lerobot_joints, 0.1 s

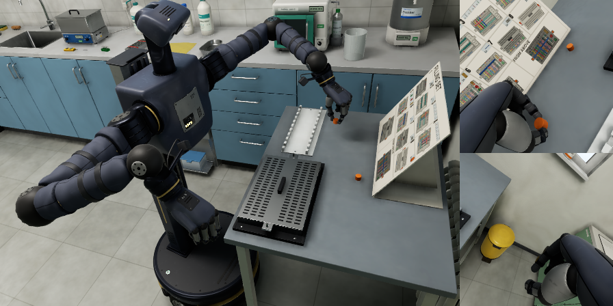R joints 107 88 -83 118 83 -78 31, 459 -401 1083, 0 0 -100, 100 0 0, 5, tips 15 33 124, 16 61 125, 6 44 74, -10 40 66, -21 39 59. L joints 118 72 -121 113 78 -50 31, 528 316 967, 0 0 -100, -96 27 0, 6, tips 15 -31 124, 16 -59 126, 7 -45 64, -10 -42 58, -21 -41 52. Torso joints 654. Base. Camera 834 -764 1707, -48 63 -61, 85 52 -13
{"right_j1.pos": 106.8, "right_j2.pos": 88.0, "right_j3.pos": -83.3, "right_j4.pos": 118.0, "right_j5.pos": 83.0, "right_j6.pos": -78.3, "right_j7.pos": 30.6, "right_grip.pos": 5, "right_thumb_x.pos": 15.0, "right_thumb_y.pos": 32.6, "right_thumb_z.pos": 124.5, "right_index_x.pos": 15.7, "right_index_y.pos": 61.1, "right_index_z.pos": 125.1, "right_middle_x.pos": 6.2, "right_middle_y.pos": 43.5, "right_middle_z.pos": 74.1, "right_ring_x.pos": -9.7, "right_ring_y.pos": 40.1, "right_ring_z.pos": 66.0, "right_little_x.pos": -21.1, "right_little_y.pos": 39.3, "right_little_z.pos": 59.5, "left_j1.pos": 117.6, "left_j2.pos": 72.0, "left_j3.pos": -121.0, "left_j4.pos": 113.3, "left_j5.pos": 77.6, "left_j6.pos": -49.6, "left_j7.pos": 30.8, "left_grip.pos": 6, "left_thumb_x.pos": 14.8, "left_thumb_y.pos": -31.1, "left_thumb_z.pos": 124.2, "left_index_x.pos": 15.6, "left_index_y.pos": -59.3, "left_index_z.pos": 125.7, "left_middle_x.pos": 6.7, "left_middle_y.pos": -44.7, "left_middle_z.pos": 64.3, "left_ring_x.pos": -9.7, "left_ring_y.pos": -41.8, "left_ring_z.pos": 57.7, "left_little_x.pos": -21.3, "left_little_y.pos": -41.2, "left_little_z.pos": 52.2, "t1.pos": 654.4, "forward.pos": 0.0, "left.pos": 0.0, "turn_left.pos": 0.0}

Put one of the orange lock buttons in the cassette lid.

{"right_j1.pos": 106.8, "right_j2.pos": 88.0, "right_j3.pos": -83.3, "right_j4.pos": 118.0, "right_j5.pos": 83.0, "right_j6.pos": -78.2, "right_j7.pos": 30.6, "right_grip.pos": 5, "right_thumb_x.pos": 15.1, "right_thumb_y.pos": 32.4, "right_thumb_z.pos": 124.5, "right_index_x.pos": 15.6, "right_index_y.pos": 61.1, "right_index_z.pos": 125.0, "right_middle_x.pos": 6.1, "right_middle_y.pos": 44.1, "right_middle_z.pos": 73.2, "right_ring_x.pos": -9.7, "right_ring_y.pos": 40.7, "right_ring_z.pos": 65.2, "right_little_x.pos": -20.9, "right_little_y.pos": 39.3, "right_little_z.pos": 59.5, "left_j1.pos": 116.8, "left_j2.pos": 67.3, "left_j3.pos": -119.3, "left_j4.pos": 122.2, "left_j5.pos": 66.5, "left_j6.pos": -56.4, "left_j7.pos": 54.5, "left_grip.pos": 0, "left_thumb_x.pos": 15.2, "left_thumb_y.pos": -38.9, "left_thumb_z.pos": 122.6, "left_index_x.pos": 16.7, "left_index_y.pos": -52.1, "left_index_z.pos": 123.6, "left_middle_x.pos": 6.6, "left_middle_y.pos": -44.7, "left_middle_z.pos": 64.3, "left_ring_x.pos": -9.9, "left_ring_y.pos": -41.1, "left_ring_z.pos": 58.1, "left_little_x.pos": -21.2, "left_little_y.pos": -40.4, "left_little_z.pos": 52.3, "t1.pos": 654.4, "forward.pos": -0.2, "left.pos": 0.0, "turn_left.pos": 0.0}
